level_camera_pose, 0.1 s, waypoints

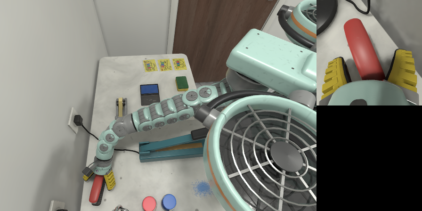R -224 771 127, -22 73 -65, -95 0 32, 75. Camera 797, 2 83 56, 100 -3 0
R444693282478573435405500532075

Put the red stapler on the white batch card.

R444693282478573435405500532037
